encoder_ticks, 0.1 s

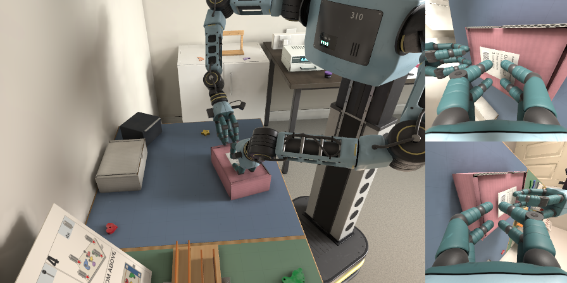R joints 94 60 -141 110 -7 15 65, 402 -142 92, 18 74 -65, 15 63 76, 8, tips 19 -13 130, 19 12 130, -19 11 130, -19 -12 129. L joints 48 25 -71 82 90 -59 -63, 433 -44 87, -16 -65 -74, 18 72 -67, 12, tips 19 15 132, 19 -13 131, -19 -14 131, -19 15 131. Torso joints 781. Base. Camera 878 539 690, -41 -69 -59, -85 53 -2
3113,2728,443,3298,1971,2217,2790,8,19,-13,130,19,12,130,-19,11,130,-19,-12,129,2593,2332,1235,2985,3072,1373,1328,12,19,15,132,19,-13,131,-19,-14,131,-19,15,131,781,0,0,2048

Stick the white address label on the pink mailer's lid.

2906,2794,609,3226,1992,2303,2665,0,19,-5,127,19,1,125,-19,-1,125,-19,-1,124,2592,2332,1235,2979,3072,1371,1325,24,19,26,134,19,-13,131,-19,-13,131,-19,31,135,779,0,0,2048
